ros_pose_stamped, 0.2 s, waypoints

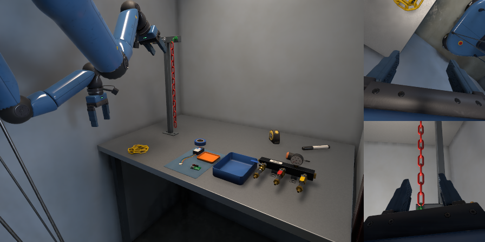R 731 50 483, 75 1 -66, -13 98 -13, 54. L 477 210 181, 3 -1 -100, -93 -37 -2, 94. Base. Camera -116 -621 457, 80 52 -29, 54 -84 -3
right_pose: {position: {x: 0.7315, y: 0.0498, z: 0.4826}, orientation: {x: -0.084, y: 0.908, z: -0.032, w: 0.410}}
right_gripper: {position: 0.0541}
left_pose: {position: {x: 0.4774, y: 0.2103, z: 0.1809}, orientation: {x: -0.828, y: 0.561, z: -0.017, w: 0.003}}
left_gripper: {position: 0.0940}
base: {forward: 0.0000, left: 0.0000, turn_left: 0.000}

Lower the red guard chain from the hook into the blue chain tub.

right_pose: {position: {x: 0.7537, y: 0.0531, z: 0.4996}, orientation: {x: -0.026, y: 0.902, z: -0.006, w: 0.432}}
right_gripper: {position: 0.0511}
left_pose: {position: {x: 0.4774, y: 0.2099, z: 0.1810}, orientation: {x: -0.828, y: 0.561, z: -0.017, w: 0.003}}
base: {forward: -0.0001, left: 0.0000, turn_left: 0.000}
